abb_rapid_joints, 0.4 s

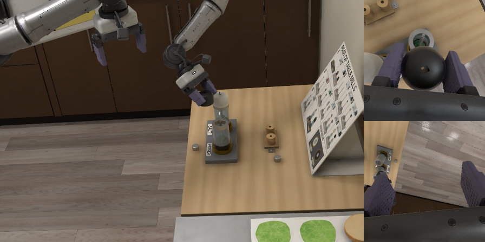R joints 94 8 -73 82 -88 108 -105, 524 34 1463, 0 0 -100, 0 -100 0, 94. L joints 5 73 -74 133 -23 -76 -65, 260 374 1062, 65 29 -71, 40 -92 0, 55. Torso joints 636. Base. Camera 1762 -337 2127, -76 31 -57, 44 89 -11
T_ROB_R: MoveAbsJ [94.3,7.8,-72.5,81.7,-88.3,108.5,-105.2], vmax, fine, tool0;
T_ROB_R: g_MoveTo 94.0;
T_ROB_L: MoveAbsJ [4.7,73.5,-73.6,132.7,-23.1,-76.0,-65.1], vmax, fine, tool0;
T_ROB_L: g_MoveTo 54.5;
Set_torso [636.5];
Set_base [0.0,0.0,0.0];

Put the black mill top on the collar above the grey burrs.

T_ROB_L: MoveAbsJ [9.3,74.3,-71.0,126.8,-17.2,-66.7,-69.0], vmax, fine, tool0;
T_ROB_L: g_MoveTo 44.8;
